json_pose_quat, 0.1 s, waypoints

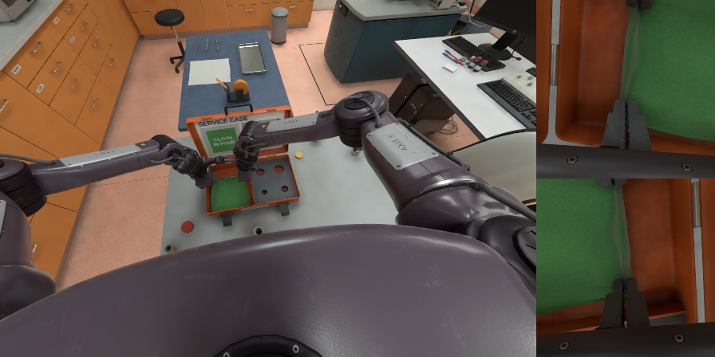R 508 39 818, 15 21 -97, 99 -3 15, 3. L 508 153 819, 16 -20 -97, -99 -4 -15, 2. Base. Head -10 62. Camera 121 -10 1501, 46 -8 -88, -17 -98 0
{"right": {"position": [0.508, 0.039, 0.818], "rotation": [0.022, -0.705, -0.698, -0.127], "gripper": 0.003}, "left": {"position": [0.508, 0.153, 0.819], "rotation": [0.018, 0.708, -0.694, 0.127], "gripper": 0.002}, "base": [0.000, 0.000, 0.000], "head": [-0.175, 1.082]}

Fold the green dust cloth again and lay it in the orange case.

{"right": {"position": [0.518, 0.039, 0.811], "rotation": [0.016, -0.706, -0.695, -0.134], "gripper": 0.002}, "left": {"position": [0.517, 0.154, 0.812], "rotation": [0.014, 0.709, -0.693, 0.131], "gripper": 0.000}, "base": [0.000, -0.001, 0.000], "head": [-0.168, 1.083]}
